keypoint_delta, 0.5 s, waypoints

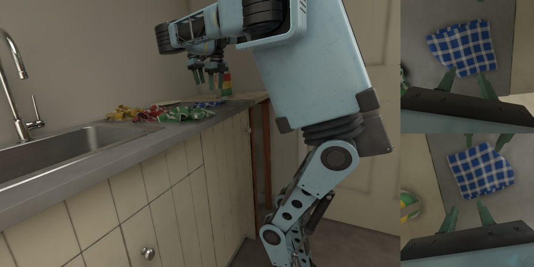R -4 30 1182, 14 99 -8, -51 0 -86, 44. L 72 62 1063, -11 98 14, 79 0 61, 50. Base. Camera 1064, -3 26 96, 99 12 0

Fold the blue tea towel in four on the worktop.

R484541482498499507514499499 L522521531473500503510500480 B501500500
